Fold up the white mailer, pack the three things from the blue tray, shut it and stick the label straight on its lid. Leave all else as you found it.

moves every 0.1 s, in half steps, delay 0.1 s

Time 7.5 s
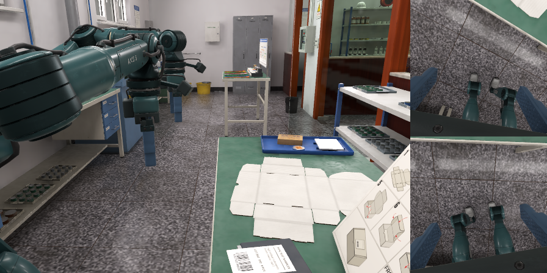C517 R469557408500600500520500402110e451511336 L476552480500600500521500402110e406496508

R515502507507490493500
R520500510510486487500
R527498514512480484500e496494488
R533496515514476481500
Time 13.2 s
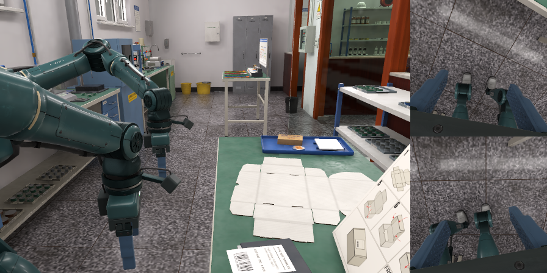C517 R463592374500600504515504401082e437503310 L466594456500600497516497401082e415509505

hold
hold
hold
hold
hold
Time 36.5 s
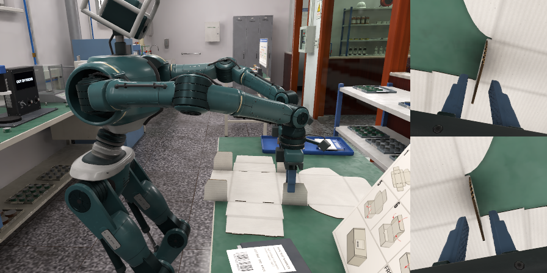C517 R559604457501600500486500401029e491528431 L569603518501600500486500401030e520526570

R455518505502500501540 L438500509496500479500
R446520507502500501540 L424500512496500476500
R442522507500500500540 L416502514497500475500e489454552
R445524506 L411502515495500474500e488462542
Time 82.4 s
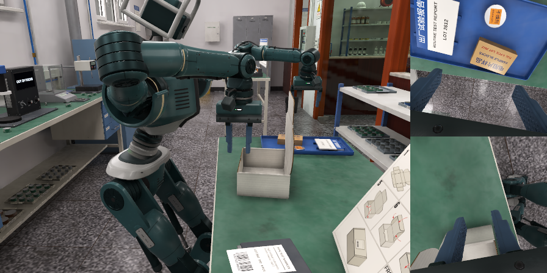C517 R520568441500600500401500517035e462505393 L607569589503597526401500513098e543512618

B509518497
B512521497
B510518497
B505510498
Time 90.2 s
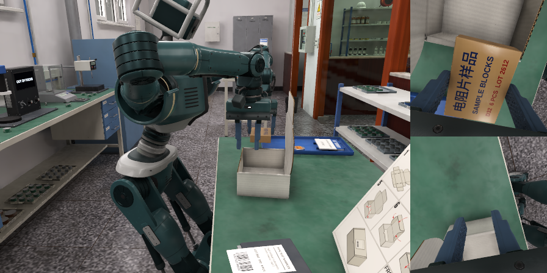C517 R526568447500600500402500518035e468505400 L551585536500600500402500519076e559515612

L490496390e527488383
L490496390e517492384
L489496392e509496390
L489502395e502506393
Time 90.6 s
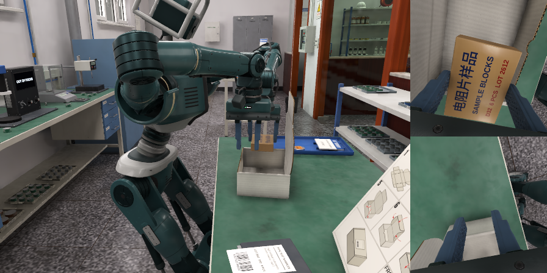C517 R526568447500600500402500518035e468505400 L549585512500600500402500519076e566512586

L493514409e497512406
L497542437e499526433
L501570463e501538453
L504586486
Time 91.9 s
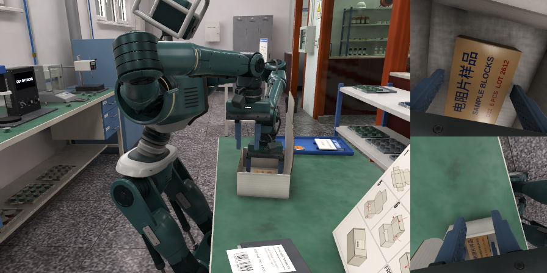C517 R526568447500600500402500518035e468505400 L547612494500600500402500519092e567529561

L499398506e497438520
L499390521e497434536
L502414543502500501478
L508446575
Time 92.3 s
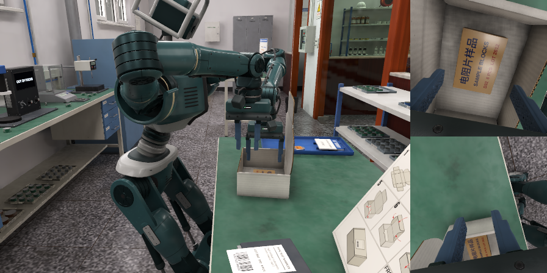C517 R526568447500600500402500518035e468505400 L547593497500600500402500519091e567519565

L509474604
L511490619e493486622
L512494622501500498500
L511494627
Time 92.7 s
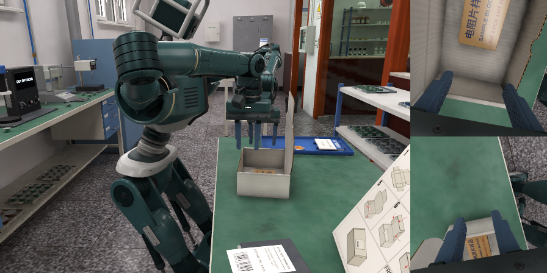C517 R526568447500600500402500518035e468505400 L549588519500600500402500519070e566514587

L514496626
L525500616
L537504607
L559508591e446524589
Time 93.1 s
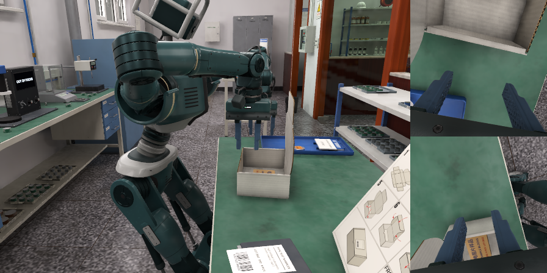C517 R526568447500600500402500518035e468505400 L554587545501600500402501519070e558516616

L581512578502500501500e454520568
L600516566e469520542
L606520561500500500500e483514520
L610522558e494514510
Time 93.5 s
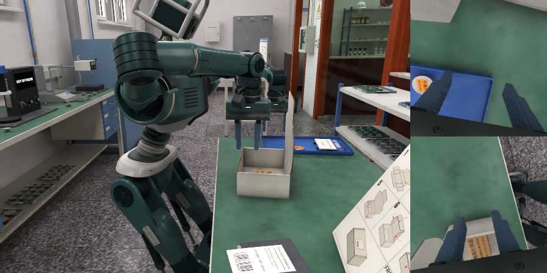C517 R526568447500600500402500518035e468505400 L574590563500600500402500519070e547522632

L613520557e503508499
L613522557
L606520553
L566512534
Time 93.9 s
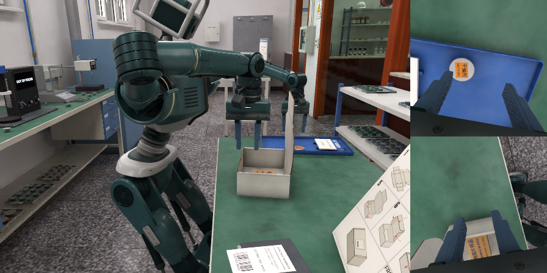C517 R526568447500600500402500518035e468505400 L595594575500600500402500519070e548524632

L526504511
L504500500
hold
L500508500
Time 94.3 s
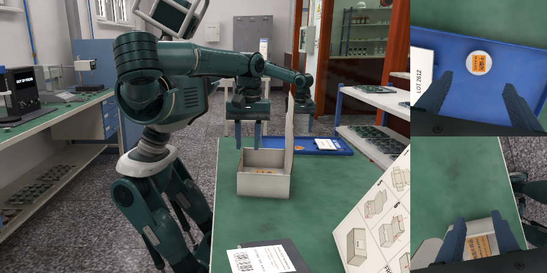C517 R526568447500600500402500518035e468505400 L601595577500600500402500519070e549524630

L501534498
L500564496
L500574496
L499570497
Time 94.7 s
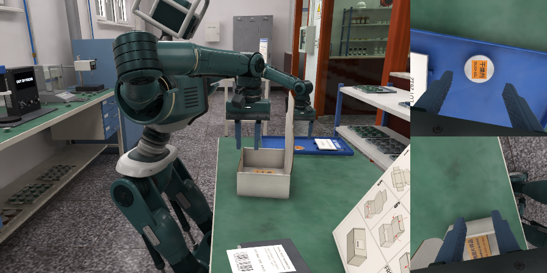C517 R526568447500600500402500518035e468505400 L601606577500600500402500519070e551528628

L498556499
L498542499e509508489
L500524500
hold
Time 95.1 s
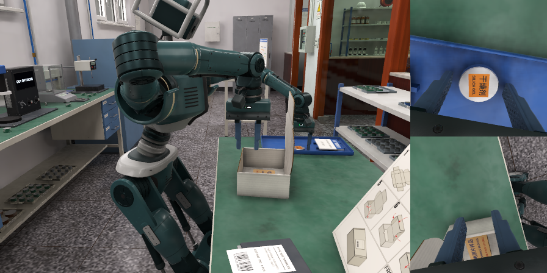C517 R526568447500600500402500518035e468505400 L600616577500600500402500519070e553530627

L500500500
L500500500500498500474
hold
L500500500500500500500
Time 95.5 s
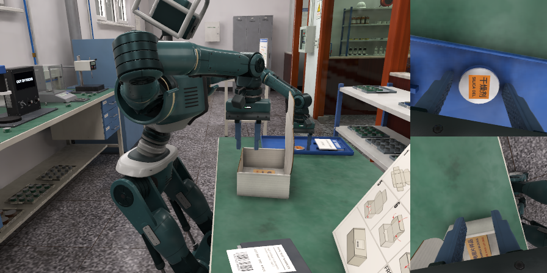C517 R526568447500600500402500518035e468505400 L600616577500600500402500518064e553531626

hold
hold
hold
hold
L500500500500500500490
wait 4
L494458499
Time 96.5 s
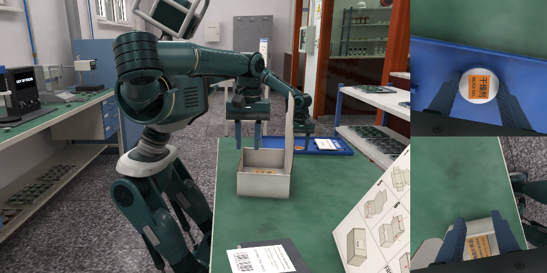C517 R526568447500600500402500518035e468505400 L600616577500600500402500519050e553531626

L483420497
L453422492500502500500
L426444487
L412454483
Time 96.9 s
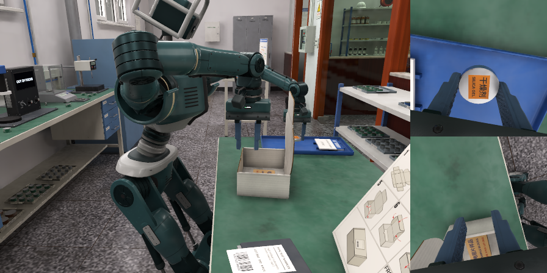C517 R526568447500600500402500518035e468505400 L594602575501600500402501519050e549527631

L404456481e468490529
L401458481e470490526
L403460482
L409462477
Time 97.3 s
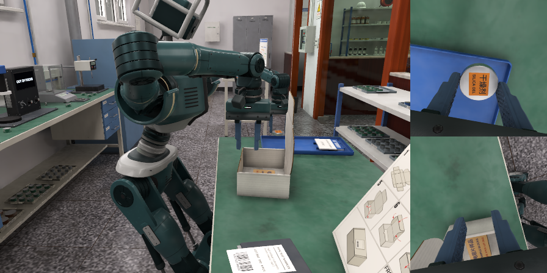C517 R526568447500600500402500518035e468505400 L573593571501600500402501519049e542526638

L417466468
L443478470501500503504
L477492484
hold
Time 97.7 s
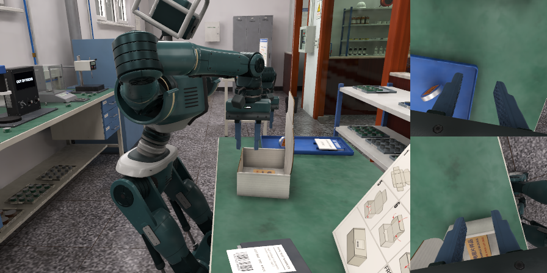C517 R526568447500600500402500518035e468505400 L559587565501600500402501519044e541524638

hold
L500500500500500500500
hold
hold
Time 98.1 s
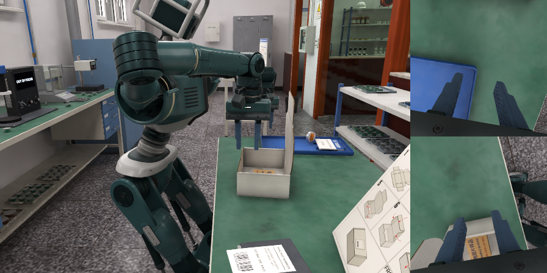C517 R526568447500600500402500518035e468505400 L559587565500600500402500519044e541524638

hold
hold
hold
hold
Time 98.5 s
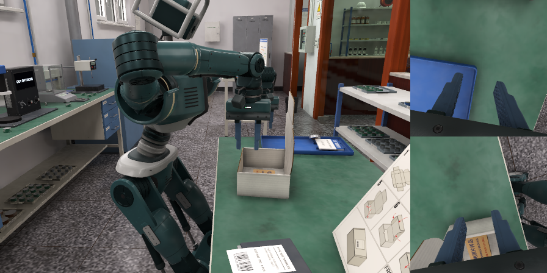C517 R526568447500600500402500518035e468505400 L559587565500600500402500519044e541524638

L544504527500496500526
L589506554500494500500
L605508567500492500500
L606508565500492500500
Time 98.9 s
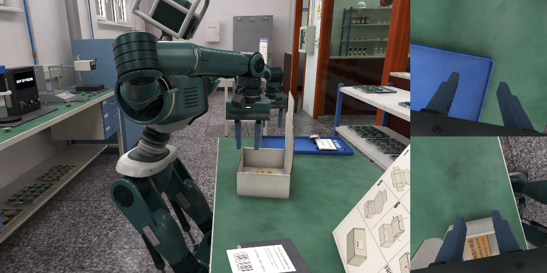C517 R526568447500600500402500518035e468505400 L571587573500600500401500516058e539525640

L606508565500492500500
L607508566498492499500
L607508566498492499500e519494484
L607508563501492498500e526488476
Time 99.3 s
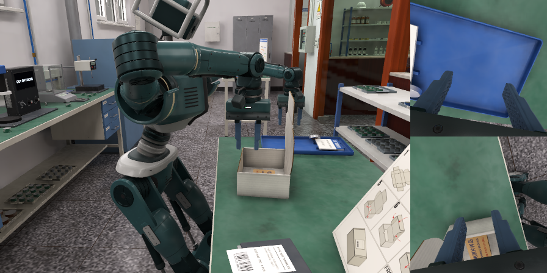C517 R526568447500600500402500518035e468505400 L593589587499600499400499510070e539527640

L607508563501492498500e537494466
L607508566501492498500e541498460
L606508565501494498500e548500449
L599508561501494498500e550506442
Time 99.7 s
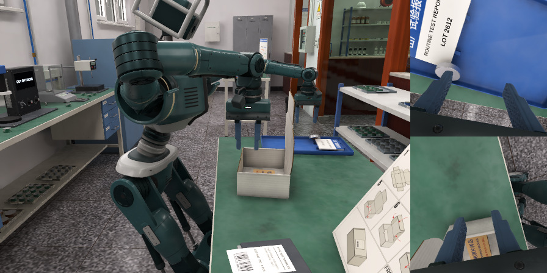C517 R526568447500600500402500518035e468505400 L616591602499600500400499504070e547525633

L562504536e536506456
L525502513499498497500
hold
hold
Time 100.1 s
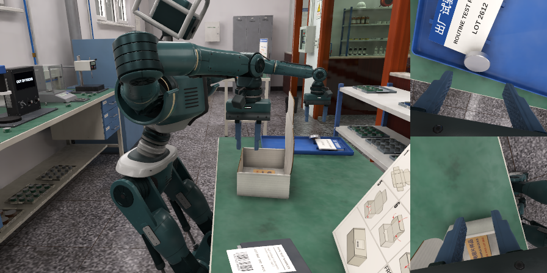C517 R526568447500600500402500518035e468505400 L627592608500600499400500502070e554526624

L503524499487508502500
L506548499475516503500
L504560500467520503500
L506556499467520503500
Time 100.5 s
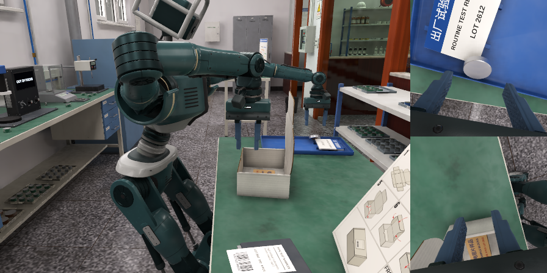C517 R526568447500600500402500518035e468505400 L627598608498599487400499509070e555530624

L502550497476516501500
L501544494486510501500
L500538493493504500500
L498534492
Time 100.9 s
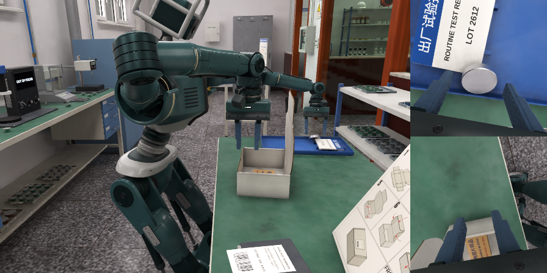C517 R526568447500600500402500518035e468505400 L628609608494596472402499520070e558539619

L499520494
hold
hold
L500500500500500500475
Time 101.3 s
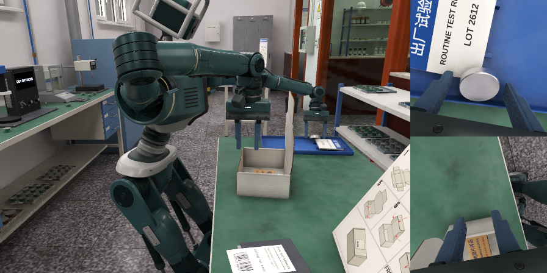C517 R526568447500600500402500518035e468505400 L628613607494596472402500520070e558541618

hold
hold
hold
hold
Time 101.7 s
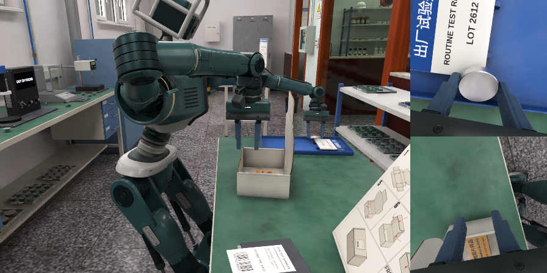C517 R526568447500600500402500518035e468505400 L628613607494596472402500520050e558541618

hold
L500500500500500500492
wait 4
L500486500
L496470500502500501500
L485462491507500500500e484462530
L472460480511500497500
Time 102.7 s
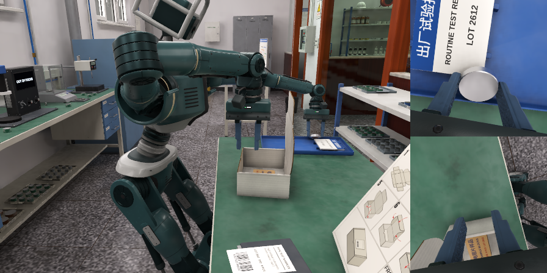C517 R526568447500600500402500518035e468505400 L627610607494596472402499520050e557540619

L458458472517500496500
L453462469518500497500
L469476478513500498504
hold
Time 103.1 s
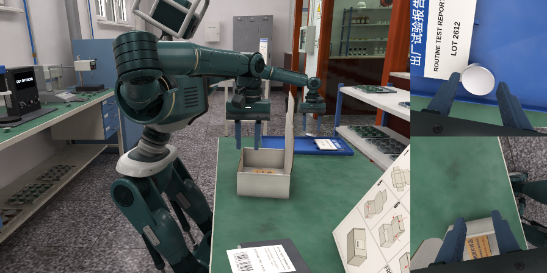C517 R526568447500600500402500518035e468505400 L620601601497599483402500519051e551531629

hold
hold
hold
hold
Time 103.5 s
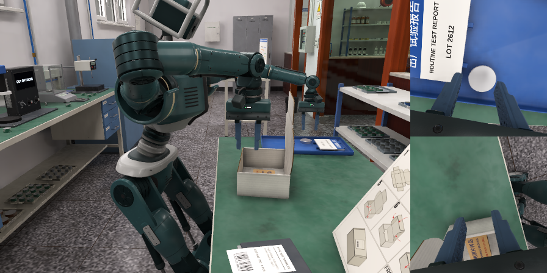C517 R526568447500600500402500518035e468505400 L618600600497599485402500519045e550530630

hold
L498510503504472500518
L494518506511446502500
L493522507512436503500
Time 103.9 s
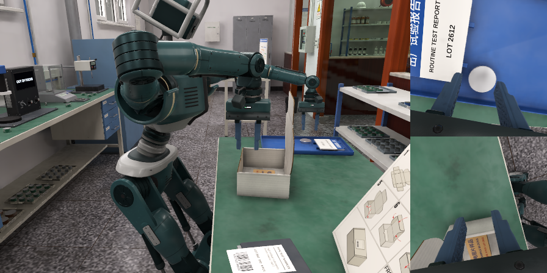C517 R526568447500600500402500518035e468505400 L618601600498599486401499512047e550530630

L494522506512434503500
L494522506512434503500
L494522506510436504500e503494495
L494524506508446502500
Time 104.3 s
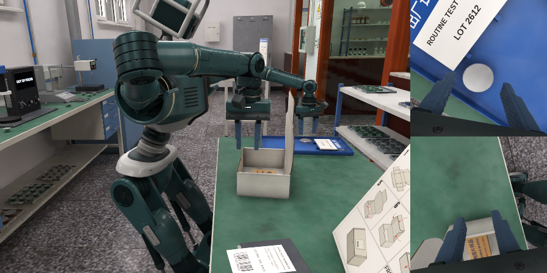C517 R526568447500600500402500518035e468505400 L617605602501600495407499464063e549531631

L495526504508460502500
L496534502505478503500
L499534502
L502522501
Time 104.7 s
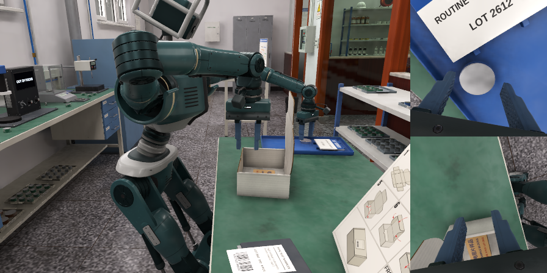C517 R526568447500600500402500518035e468505400 L616612603499600500422500437063e550531629

hold
hold
hold
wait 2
L500504500
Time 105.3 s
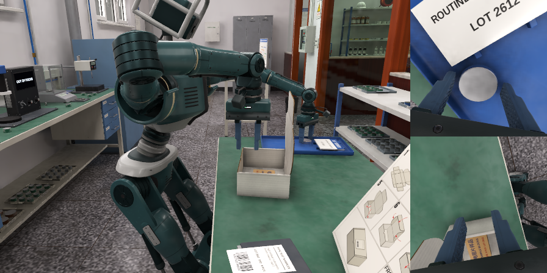C517 R526568447500600500402500518035e468505400 L616614603499600500422500437063e551532629

L500508500
L500510500
L500510500
L500510500499500497500
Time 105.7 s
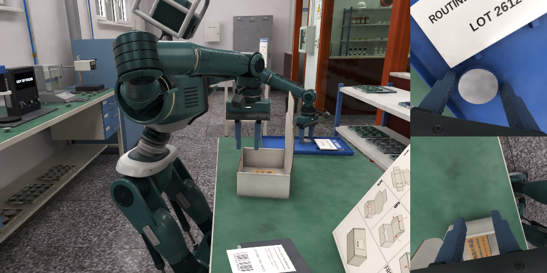C517 R526568447500600500402500518035e468505400 L616616603500600500422500437063e551533629

L500500500500500500500
hold
hold
hold
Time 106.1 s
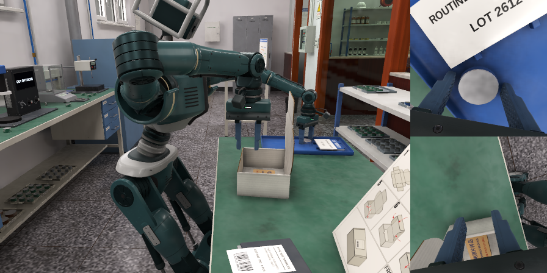C517 R526568447500600500402500518035e468505400 L616616603500600500422500437063e551533629

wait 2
L499500502500500500497
hold
L499500502500500500497
hold
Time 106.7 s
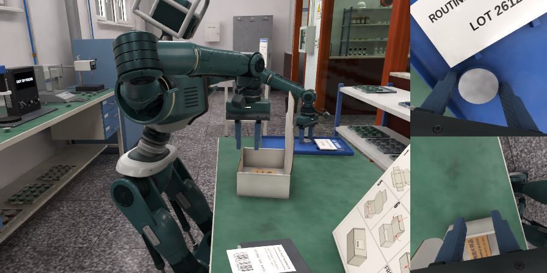C517 R526568447500600500402500518035e468505400 L616616603500600500422500437060e551533629

L500500500500500500497
hold
L500500500500500500497
hold
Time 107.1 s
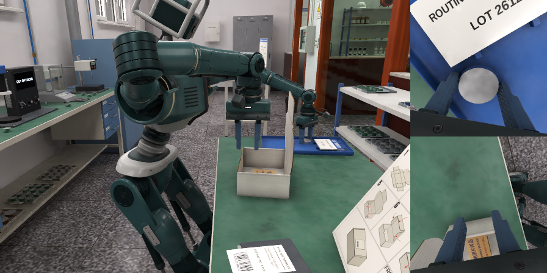C517 R526568447500600500402500518035e468505400 L616616603500600500422500437052e551533629

L498496499500500500497
L496482500
L492466498501504498500
L480464490499514497500
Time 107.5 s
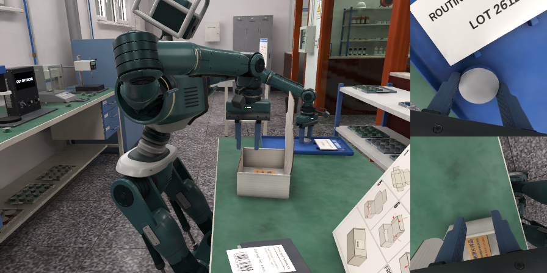C517 R526568447500600500402500518035e468505400 L615614603500600500422500437051e550533630

L464468482498522499500
L453474478500530500500
L451478477500532500500
L468486483499520502500
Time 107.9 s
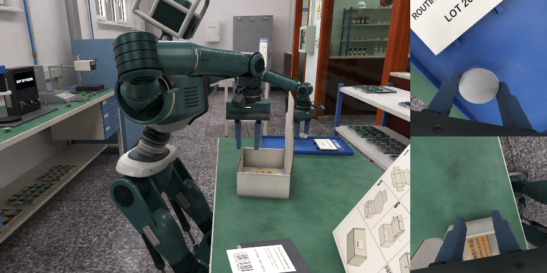C517 R526568447500600500402500518035e468505400 L608607600501600500414501450051e545530635

hold
hold
L500502500500500500500
hold
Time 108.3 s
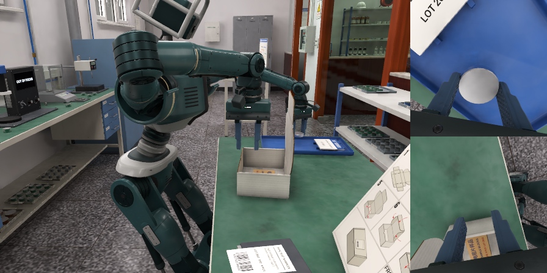C517 R526568447500600500402500518035e468505400 L604606598500600500410500457051e543530637

L495498497500502500500
L466488479500512500500
L435476457500524500500
L419472448500530500500
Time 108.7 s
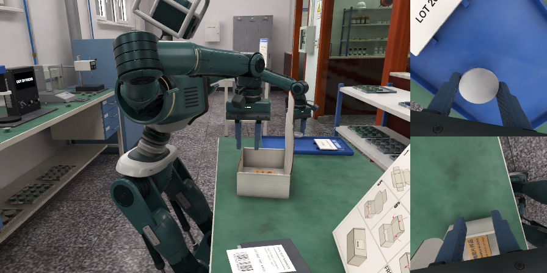C517 R526568447500600500402500518035e468505400 L601605596500600500408500461051e542530638

L418472447500530500500
L419472445502530501500e488492509
L417472444502530501500e492486505
L418472447499530502500
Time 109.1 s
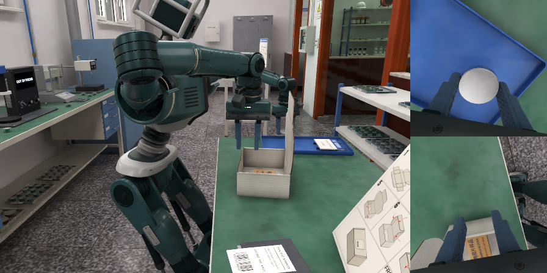C517 R526568447500600500402500518035e468505400 L584599584501600500402501483051e537529641

L418472447499530502500
L421474445501530503500
L426476441502528501500
L439480432500522500500
